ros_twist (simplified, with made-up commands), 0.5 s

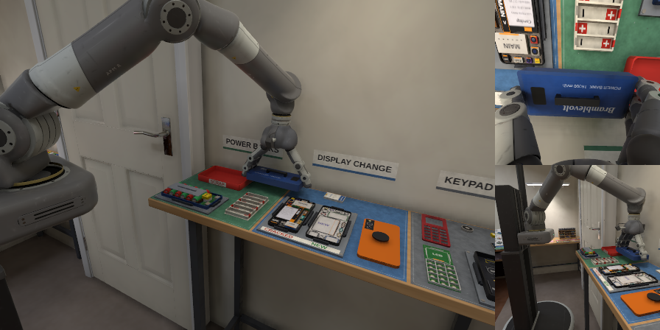R 638 -269 51, -2 1 -100, -16 99 1, 152, tips 0 -104 169, 30 102 171, 0 102 171, -30 102 171. Base. Camera -101 -705 406, 75 56 -35, 61 -79 2

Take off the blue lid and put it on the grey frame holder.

twist: {linear: {x: 0.044, y: -0.037, z: -0.074}, angular: {x: 0.00, y: 0.00, z: 0.00}}
gripper: {position: 0.152}
thumb: {thumb_x: 0.000, thumb_y: 0.000, thumb_z: 0.000}
index: {index_x: 0.000, index_y: 0.000, index_z: 0.000}
middle: {middle_x: 0.000, middle_y: 0.000, middle_z: 0.000}
ring: {ring_x: 0.000, ring_y: 0.000, ring_z: 0.000}
cmd_vel: {linear: {x: 0.000, y: 0.000}, angular: {z: 0.000}}
